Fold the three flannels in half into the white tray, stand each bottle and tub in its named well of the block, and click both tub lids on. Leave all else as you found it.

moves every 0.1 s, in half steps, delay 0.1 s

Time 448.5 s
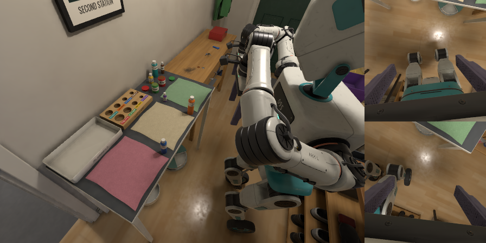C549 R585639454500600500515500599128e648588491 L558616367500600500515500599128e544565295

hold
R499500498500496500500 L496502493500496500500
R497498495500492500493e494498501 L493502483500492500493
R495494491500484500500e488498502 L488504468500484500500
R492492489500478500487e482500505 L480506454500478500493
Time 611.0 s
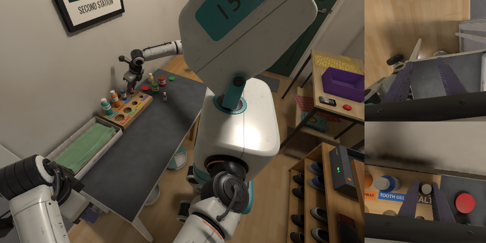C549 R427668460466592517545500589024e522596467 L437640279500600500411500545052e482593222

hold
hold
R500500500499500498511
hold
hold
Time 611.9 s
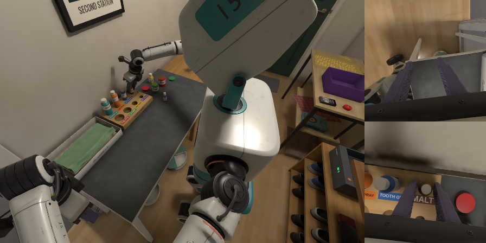C549 R427669460467593517545500589035e521596466 L437640279500600500411500545052e482593222

R506490494
R513478489
R523466488
R537460490500500500506
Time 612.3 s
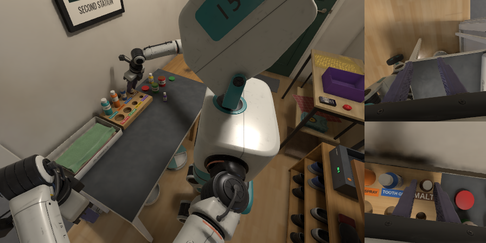C549 R430664458466593517545500589035e524595468 L437640279500600500411500545052e482593222

R548458498
R556460508500500500512
R561470517e556492521
R561482523499500498505e560496520
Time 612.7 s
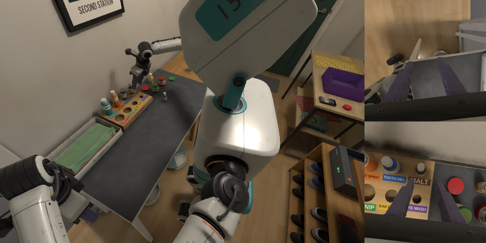C549 R441656459466592517545500589047e535592472 L437640279500600501411500545052e482593222

R561494530e563502518
R561500536499500498505e563514517
R560502541e564518514
R559504548500500500505e567518511
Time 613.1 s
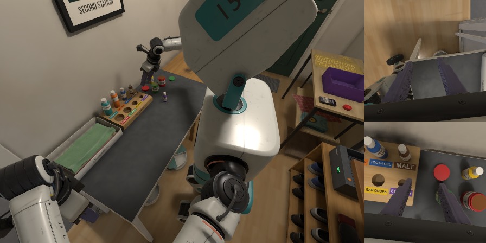C549 R455655466466593517545500589057e550595476 L437640279500600501411500545052e482593222

R555504551
R552504552499500498504
R546504554
R543506557
